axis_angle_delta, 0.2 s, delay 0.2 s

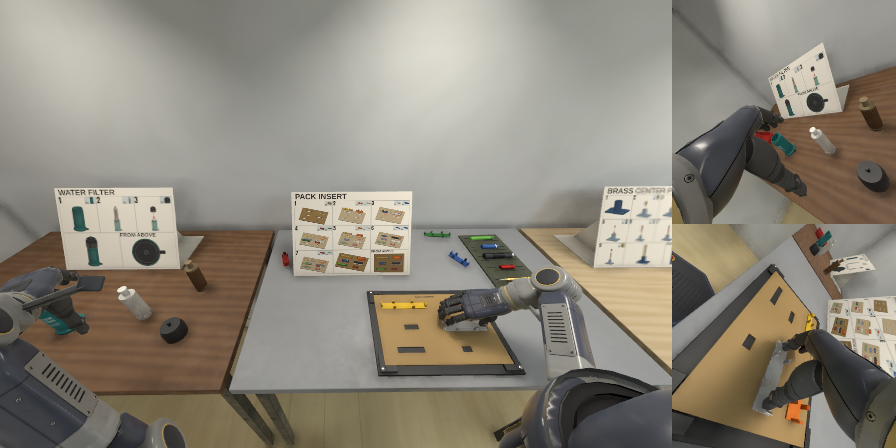R 374 -457 33, 19 -4 -98, 26 97 1, 90, tips 17 -2 126, 21 96 126, 4 109 123, -13 110 120, -28 107 101. L 485 424 254, 33 18 -93, -82 -43 -37, 96, tips 15 12 123, 21 -106 124, 4 -106 125, -13 -107 122, -28 -104 102. Base. Head -13 37. Camera 119 -21 643, 78 -17 -60, -22 -98 0

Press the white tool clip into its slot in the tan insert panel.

right position: -0.1 0.0 0.2; rotation: -0.75 -0.59 -0.30 0.2; gripper: 9.6; thumb: -0.1 -1.3 -0.4; index: 0.0 1.3 -0.4; middle: 0.0 -0.1 0.0; ring: 0.0 0.0 0.0; little: -0.1 0.1 -0.1
left position: -0.1 0.1 0.1; rotation: -0.83 -0.55 0.10 0.1
base: 0.0 0.0 0.0
